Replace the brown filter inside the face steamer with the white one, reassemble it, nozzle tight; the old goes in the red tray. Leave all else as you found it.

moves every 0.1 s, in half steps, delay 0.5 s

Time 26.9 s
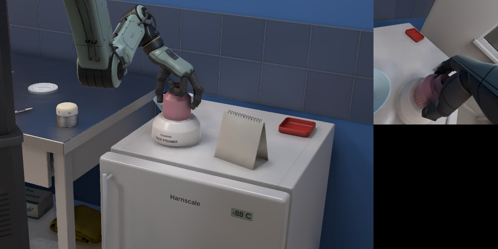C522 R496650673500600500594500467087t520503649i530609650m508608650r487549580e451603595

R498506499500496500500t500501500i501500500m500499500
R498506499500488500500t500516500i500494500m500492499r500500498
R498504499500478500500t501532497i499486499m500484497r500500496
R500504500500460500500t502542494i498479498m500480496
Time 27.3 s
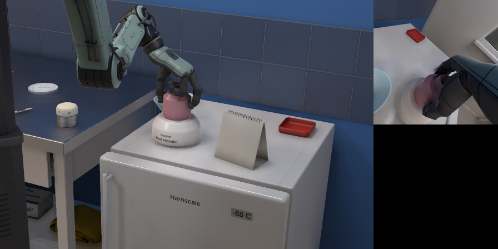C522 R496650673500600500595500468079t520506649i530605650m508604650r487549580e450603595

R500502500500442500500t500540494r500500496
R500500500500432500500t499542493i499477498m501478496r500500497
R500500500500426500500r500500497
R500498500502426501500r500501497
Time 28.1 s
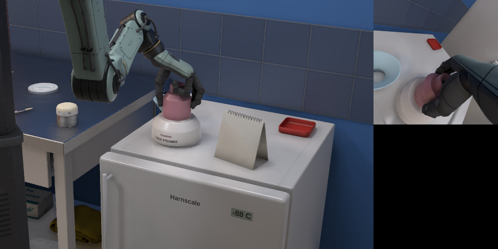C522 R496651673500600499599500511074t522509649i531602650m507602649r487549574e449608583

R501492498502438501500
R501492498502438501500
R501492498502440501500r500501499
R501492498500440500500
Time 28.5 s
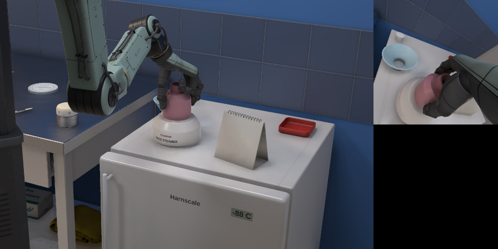C522 R496651673500600499580500560074t520508649i532602650m508602650r487550571e449611572

R501492498499438502500
R502492499499438502500
R502492499500434500500
R502492499500430500500
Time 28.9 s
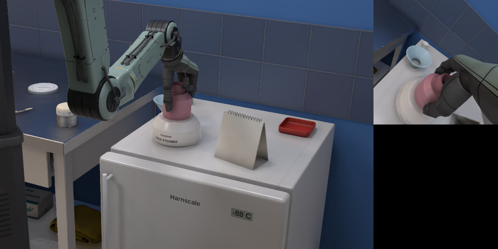C522 R496650673501600500544500590074t520509649i532602650m508602650r487551568e451611568

R502492499499426502500t503542492
R502492499499422502500
R502492499499418502500
R502492499498414499500
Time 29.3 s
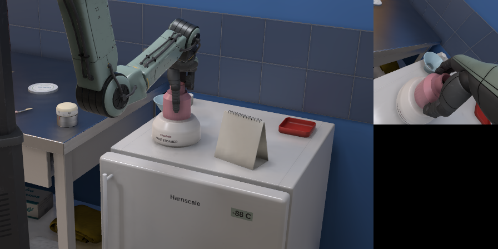C522 R496650673500600500498500600074t519509649i532602650m508602650r487552568e456610572

R502492499498412499500
R502492499498424501500
R502492499498452501500
R502492499498474499500
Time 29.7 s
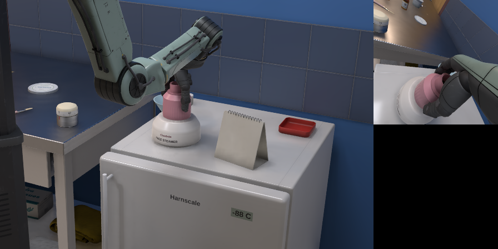C522 R496650673501600500445500584074t520509649i532602650m508602650r487552568e466605582

R501492498500482500500
R501492498500482500500
R502492499498482499500
R502492499498484499500
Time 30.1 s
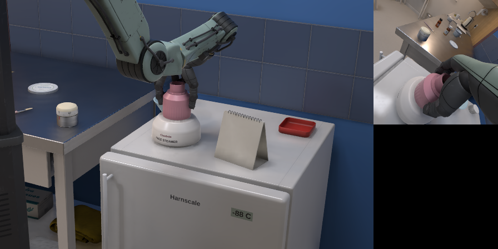C522 R496650673500600500407500536074t520509649i532602650m508602650r487552568e476596597

hold
hold
R501498498
hold
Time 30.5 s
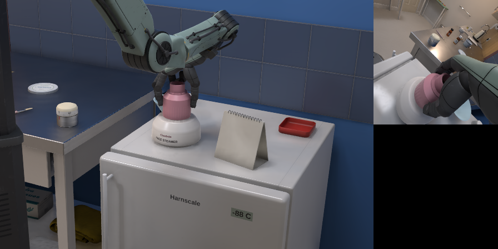C522 R496650673500600500402500519074t520509649i532602650m508602650r487552568e478592602

hold
R501498498
Rt503537495i497479498m500479496
R501496498t501517499i499491500m500490499
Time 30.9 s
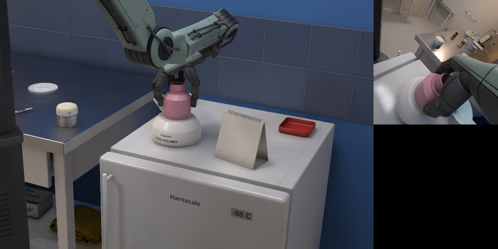C522 R496650673500600500401500512074t520509649i532602650m508602650r487552568e479591604

R501492498t500499500i501500500m500500501
R501492498501502498500i500501500m500501500
hold
R501496498500504500500t500500499i499500500m500500499
R501498498499508502500t500499500i500501500m500501500
R501500498500524500500t500495500i500505500m500505500r500499502
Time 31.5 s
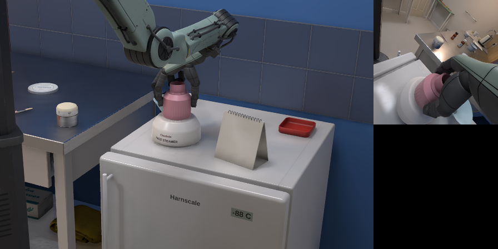C522 R496650673500600500401500512076t520508649i531603650m508603650r487552568e479591604

R500500500500542500500t500495500i500507500m500506500r500498506
R500500500500562500500t500498500i499505500m500504500r500499506
R501500498500580500500t500501500i499500500m501500500r500499507
R499500498502586501500i499498500m500498500r500499506
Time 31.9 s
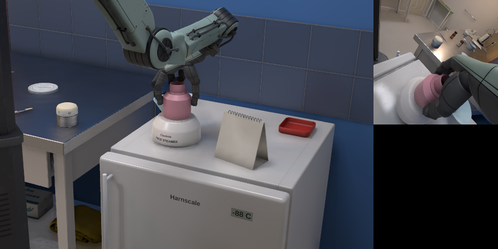C522 R496649673500600500401500515080t519506648i531605650m508605650r487552568e478591603

R498500499502586499500i500497500r500499505
R500502500501584498500t500501500
R498502499501578498500
R498500499502570499500
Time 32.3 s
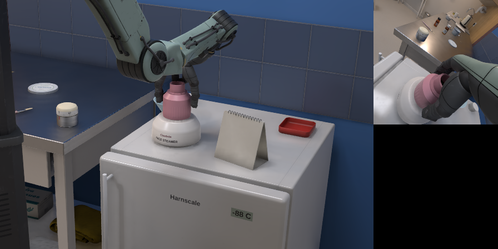C522 R496649673500600499414501551090t519502649i531611650m508611650r487550574e475597596

R500500500502568499500
R500500500501566498500
R499500502501562498500
R499502502501560498500
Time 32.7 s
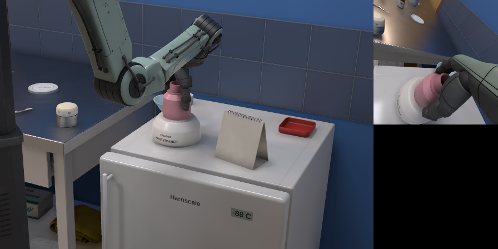C522 R496649673500600499462501593086t519503649i531608650m508609650r487549579e464606580

R498502499500558500500
R498500499500558500500
R500500500501560498500
R500500500501560498500
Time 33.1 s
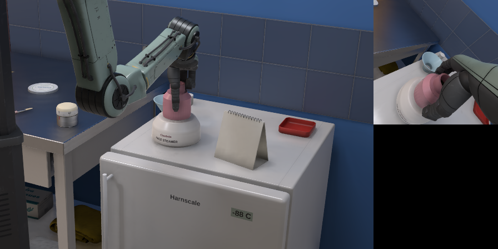C522 R496649673500600500513500599086t519504649i531608650m508609650r487549579e455610571

R500502500498560499500
R499500502498562499500
R499500502500566500500
R499500502500568500500
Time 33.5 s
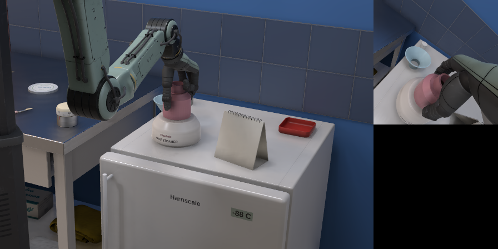C522 R496649673500600500556500583086t519504649i531608650m508609650r487549579e450611568

R498502499498572499500
R498500499498578501500
R499500502498574501500
R501500502498564499500
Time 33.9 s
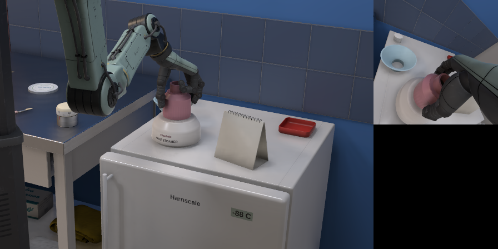C522 R496649673500600500588500548086t519504649i531608650m508609650r487549579e449611572

R500500500498546499500
R498498499499522502500
hold
hold
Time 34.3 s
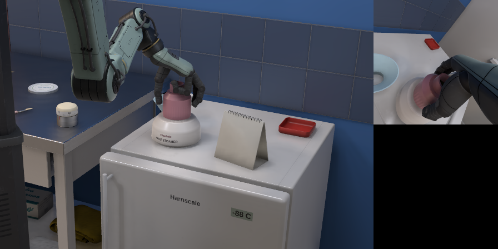C522 R496649673500600501600500493086t519504649i531608650m508609650r487549579e449607585

hold
Rt500504500i500498500m500497500
R500502500500498500500t500506500i500496500m500495500
Ri500496500m500495500
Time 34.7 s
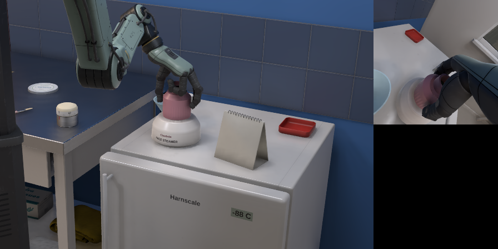C522 R496649673500600500594500466086t519504649i531608650m508609650r487549579e450603595

R500500500500498500500t500500501i500496500m500495500
Rt500502500i500501500m500499500
R500500500500496500500t500517500i499494500m500493499r500500498
R500500500500494500500t502534496i499486499m500486497r500500496
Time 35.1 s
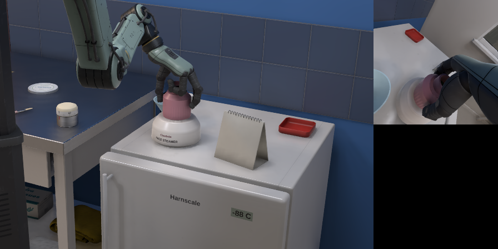C522 R496649673500600500594500466082t520506649i531607650m508607650r487549579e450603595

R500500500500490500500t503544492i499480498m500480496
R501498498500472500500r500500497
R502498499500452500500t503543492i498479498m500478496r500500497
R502498499500436500500r500500497
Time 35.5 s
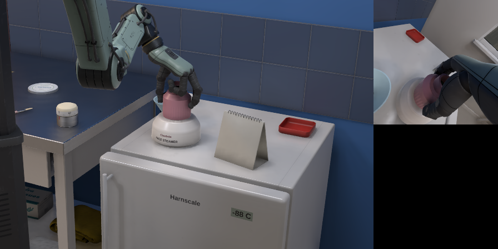C522 R496649673500600500595500468079t520507649i531605650m508604650r487549579e450603595

R502498499501424498500r500501497
R502500501501424498500m500479496r500501497
R500498500500430500500
R502498501502432501500t502543492r500501497
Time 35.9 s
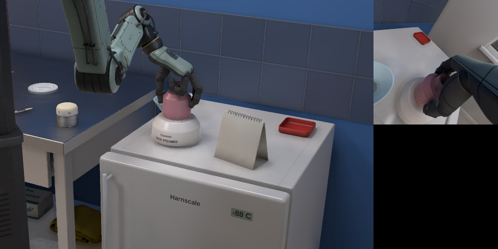C522 R495649673500600500599500484075t520510649i531603650m508603650r487549575e450604592

R502500501502434499500
R500498500502436499500
R500498500502438501500r500501499
R502500501502440501500
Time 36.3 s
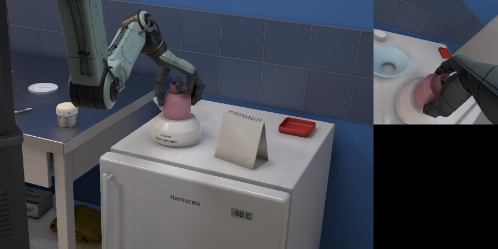C522 R496649673500600499593500538075t520510649i531603650m508603650r487550571e449609578

R500498500502440501500
R500498500500438500500
R500498500500438500500
R500498500502438501500
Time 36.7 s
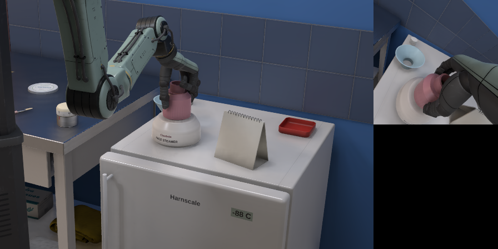C522 R496649673500600499563500578074t520510649i531603650m508603650r487551568e449611569

R500498500502436501500
R500498500500434500500
R500498500500432500500
R500498500499426502500
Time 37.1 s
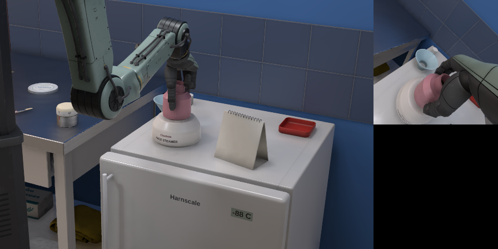C522 R496649673500600499521501598074t519510649i531603650m508603650r487552568e452611569

R500500500499420502500
R500500500500416500500
R500498500500414500500
R500498500500414500500
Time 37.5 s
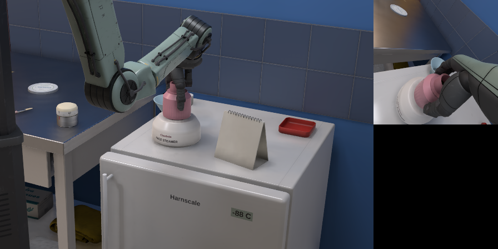C522 R496649673501600500472500596074t519510649i531603650m508603650r487552568e459609575

R498498499499424502500
R498498499498440501500
R499498498498466499500
hold
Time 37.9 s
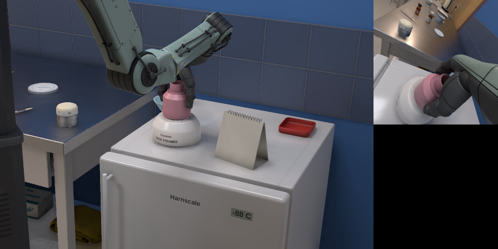C522 R496649673501600500421500561074t519510649i531603650m508603650r487552568e470602588

R499498498
hold
R501498498500500500500
hold
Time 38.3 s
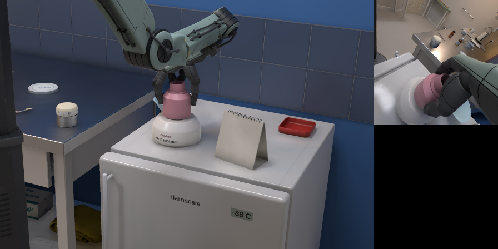C522 R496649673500600500401500514074t519510649i531603650m508603650r487552568e478592602

hold
hold
R499498498500502500500t504539494i498481499m500481497
R499500498500504500500t502518499i499491500m500491499
Rt501500500i500501500m500500501
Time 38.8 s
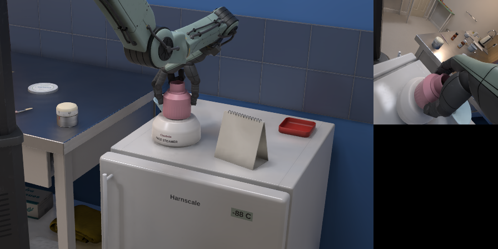C522 R496649673500600500401500511074t519510649i531603650m508603650r487552568e478591604

R501500498500504500500t500499500m500501500
R501500498500506500500i500501500
R500500500500512500500t501500500i500501500m500501500
R500500500500530500500t501499500i500502500m500502500
R500500500500548500500t501495500i500505500m500505500r500499502
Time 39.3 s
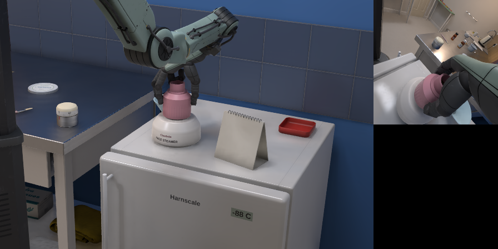C522 R496649673500600500401500512075t519509649i531603650m507603650r487552568e478591604

R501500498500568500500i500505500r500498506
R501500498502584499500t501498500i500502500r500499506
R498500499502588499500m501500500r500499507
R498498499502584501500t500501500i500498500m501498500r500499506
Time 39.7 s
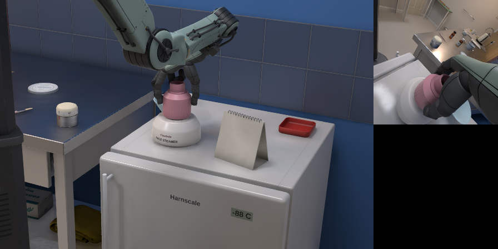C522 R496649673500600500401500517080t518507649i531605650m507605650r487552568e478592602

R500500500502582501500t500501500
R500502500501578498500
R499500502501572498500r500500501
R500500500501568498500
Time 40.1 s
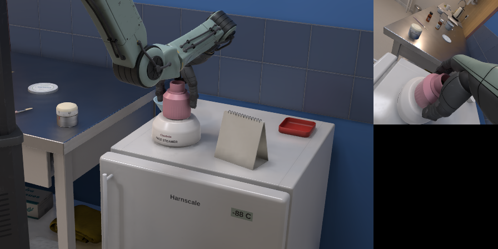C522 R496649673500600499422501562089t519502649i531610650m507610650r487550573e472601590

R500500500501566498500
R500500500501564498500
R499500502501562498500
R499500502501560498500
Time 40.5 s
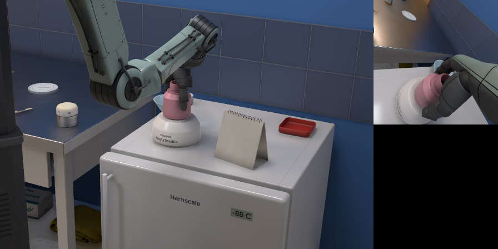C522 R496649673500600499473501596086t519503649i531608650m508608650r487549579e460608577

R498500499501560498500
R498500499501560498500
R500500500500562500500
R499500502500564500500
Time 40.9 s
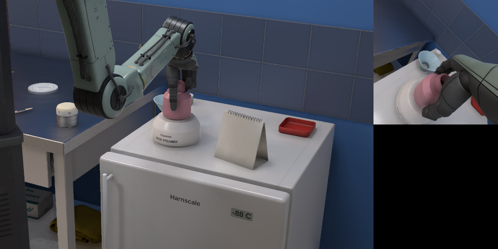C522 R496649673500600500524501597086t519504649i531608650m508608650r487549579e453611570

R499500502498564499500
R499500502498566499500
R500502500498570499500
R500502500498576499500
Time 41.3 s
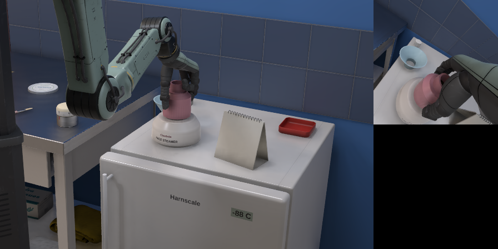C522 R496649673500600500565500576086t519504649i531608650m508608650r487549579e449611569

R499500502500578500500
R499498502500570500500
R500498500498556501500
R500500500498530501500
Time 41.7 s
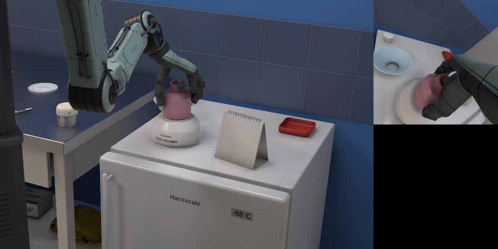C522 R496649673500600500594500535086t519504649i531608650m508608650r487549579e449610576

R500500500498510501500
hold
hold
R500500500500498500500t500501500i500498500m500498500
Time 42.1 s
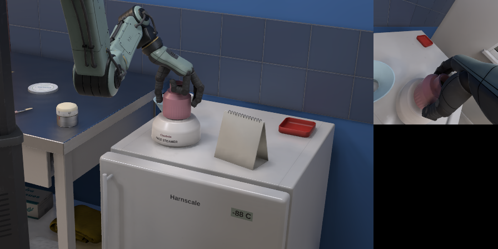C522 R496649673501600501598499479086t519504649i531608650m508608650r487549579e450605591

Rt500504500i500495500m500495500
R500500500500498500500t500504500i500495500
Rt500504500i500495500m500495500
R500500500500498500500t500501500i500499500m500499500
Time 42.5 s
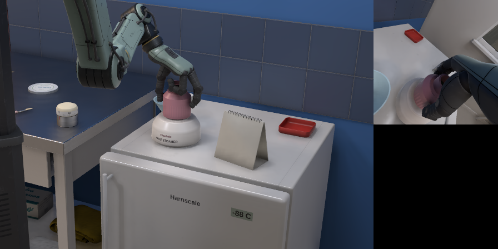C522 R496649673500600500594499465086t519504649i531608650m508608650r487549579e450603596

R500500500500496500500t500516500i499492500m500493499r500500498
R500500500500494500500t501532497i499485499m500486497r500500496
R500500500500488500500t502543494i499479499m499480496
R500500500500472500500i499480498r500500497
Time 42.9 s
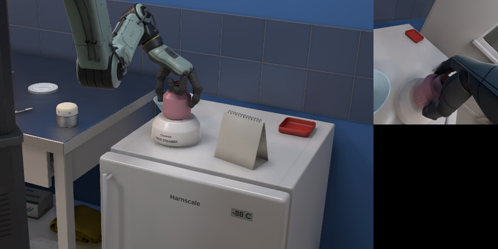C522 R496649673501600500594499467080t520506649i531604650m508604650r487549579e450603595

R500498500500452500500t503543493i498477498m500478496r500500497
R501500498500436500500r500500497
R501500498500426500500r500501497
R500500500500424500500r500501497
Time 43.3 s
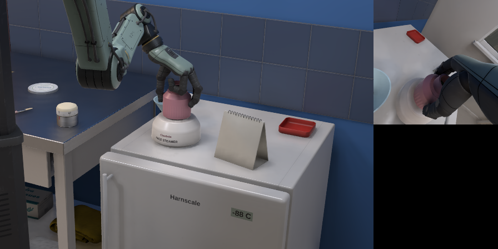C522 R496649673501600500595499469076t519508649i531603650m508603650r487549577e450603595

R500500500502428501500
R501500498502432501500t503543492r500501497
R501500498500434500500
R500500500500436500500
